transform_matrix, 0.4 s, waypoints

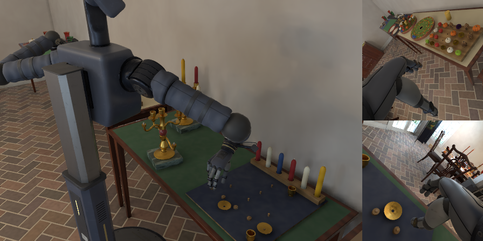R 243 -405 111, -23 0 -97, -97 0 23, 62, tips 15 8 125, 24 85 125, 7 85 125, -10 40 66, -21 39 60. L 201 579 423, 0 0 -100, -62 -78 0, 96, tips 15 12 123, 21 -106 124, 4 -106 125, -13 -107 122, -28 -104 102. Camera -570 -929 889, 67 59 -45, 65 -76 -3
right matrix: -0.005 -0.972 -0.234 0.243 -1.000 0.005 0.002 -0.405 0.000 0.234 -0.972 0.111; gripper: 0.062; thumb: 0.015 0.008 0.125; index: 0.024 0.085 0.125; middle: 0.007 0.085 0.125; ring: -0.010 0.040 0.066; little: -0.021 0.039 0.060
left matrix: 0.782 -0.623 0.002 0.201 -0.623 -0.782 -0.001 0.579 0.002 0.000 -1.000 0.423; gripper: 0.096; thumb: 0.015 0.012 0.123; index: 0.021 -0.106 0.124; middle: 0.004 -0.106 0.125; ring: -0.013 -0.107 0.122; little: -0.028 -0.104 0.102

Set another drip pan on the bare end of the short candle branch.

right matrix: 0.000 -1.000 -0.022 0.238 -1.000 0.000 0.001 -0.447 -0.001 0.022 -1.000 0.050; little: -0.021 0.039 0.059
left matrix: 0.782 -0.623 0.002 0.200 -0.623 -0.782 -0.001 0.579 0.002 -0.001 -1.000 0.423
